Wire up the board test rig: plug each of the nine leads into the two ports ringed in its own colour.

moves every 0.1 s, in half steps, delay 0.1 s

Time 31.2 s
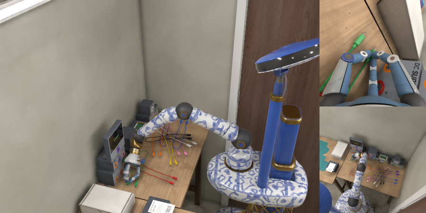C533 R444834585476567429406466499004t500488645i505503645m490508646e525745620

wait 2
R500506500
R500502500
R500496500t500508496i495497498m508491494
R500492500
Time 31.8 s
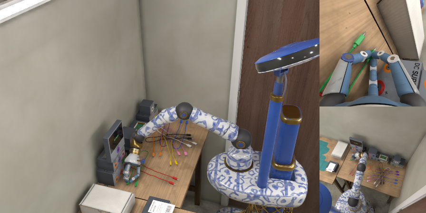C533 R444834585476567429406466499004t500488645i504503645m490508646e525745620

R500488500t500506497i497498499m507492495
R500486500t500505498i499499500m505493496
R500488500m506493496
R500492500t500506497
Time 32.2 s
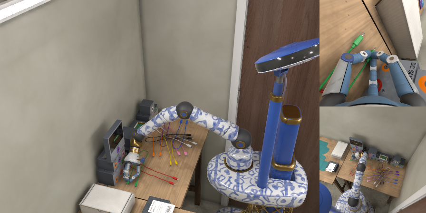C533 R444832585476567430406466499004t500487646i504502645m490507646e525744619

hold
hold
hold
R506486506501508502500
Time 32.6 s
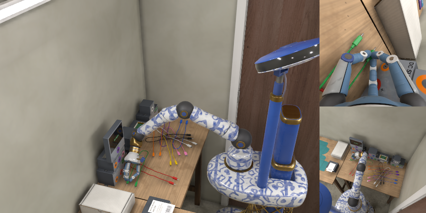C533 R444831585476567430406466499004t500487646i504502645m490507646e525744619

R516474516501518502500
R529464531501530502500
R537464543501540502500
R545464557503552501500
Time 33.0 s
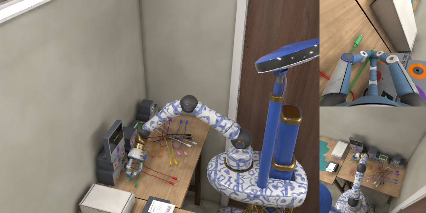C533 R448826590465567434408465514004t500487646i504502645m490507646e531735621

R551466570503560501500e580416506
R551476587502562499500t500508496i498499498m507491494
R544486597501562497500t500509496i497498498m509491494
R539494609499562498500
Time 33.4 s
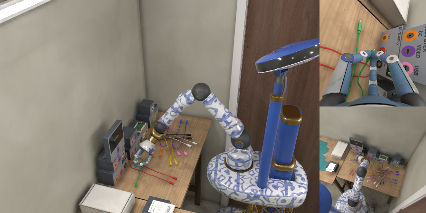C533 R457820606440567456422463551004t500487646i503502645m490507646e546719623

R535500617499560498500m509491494
R532506622497558497500t500509495
R528508621497556497500
R528508621499552498500
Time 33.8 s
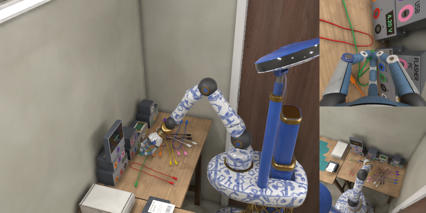C533 R464820631428567483449466579003t500488646i503502645m490507646e555713625

R528508621501550497500
R530508623501548497500
R530506621503544497500
R532508620505540496500e496508514
